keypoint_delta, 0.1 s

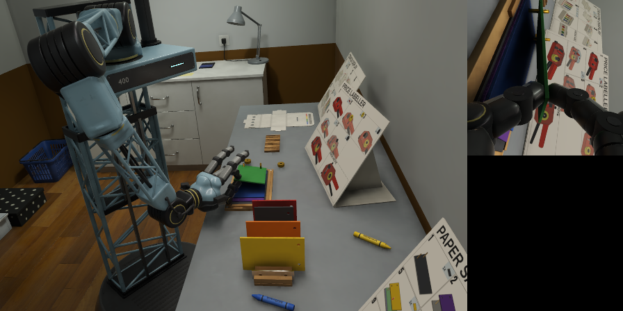R -51 632 1096, 65 16 74, 11 -99 12, 0, tips 0 -11 174, 30 95 176, 0 9 177, -30 94 176. Camera 704, -4 44 90, 100 9 0

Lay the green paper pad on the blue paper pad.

R503490504492539489498532496t500499500i500501500m500501500r500501500
